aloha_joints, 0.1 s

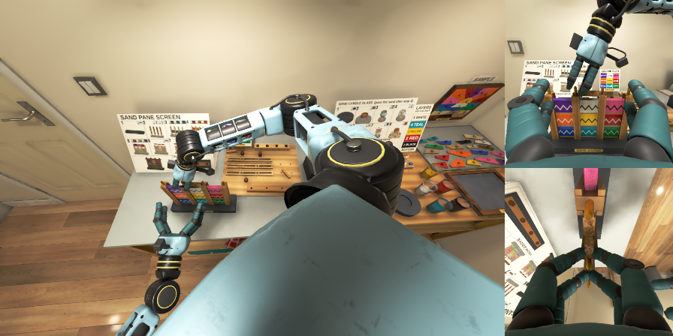R joints 62 48 -82 108 -122 61 111, 499 -116 218, 32 25 -91, -67 74 -3, 6, tips 18 -11 131, 19 12 131, -19 6 128, -19 -6 128. L joints 20 37 -80 106 77 32 43, 398 -54 249, 65 -75 9, -75 -66 0, 110, tips 19 63 131, 19 -63 131, -19 -63 131, -19 63 131. Torso joints 871. Base. Head -49 55. Camera 101 -54 759, 37 -43 -82, -75 -66 0
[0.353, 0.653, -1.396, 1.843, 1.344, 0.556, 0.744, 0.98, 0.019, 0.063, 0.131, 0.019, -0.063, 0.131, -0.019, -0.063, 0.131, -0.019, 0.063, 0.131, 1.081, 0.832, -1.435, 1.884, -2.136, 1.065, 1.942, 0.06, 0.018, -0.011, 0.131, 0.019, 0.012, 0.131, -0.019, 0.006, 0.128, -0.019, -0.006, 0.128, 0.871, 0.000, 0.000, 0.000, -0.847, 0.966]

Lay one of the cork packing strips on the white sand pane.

[0.354, 0.652, -1.396, 1.841, 1.344, 0.555, 0.745, 0.98, 0.019, 0.063, 0.131, 0.019, -0.063, 0.131, -0.019, -0.063, 0.131, -0.019, 0.063, 0.131, 1.069, 0.827, -1.441, 1.871, -2.148, 1.050, 1.941, 0.00, 0.018, 0.000, 0.126, 0.021, -0.006, 0.122, -0.019, -0.004, 0.123, -0.019, 0.004, 0.123, 0.871, 0.000, 0.000, 0.000, -0.847, 0.966]
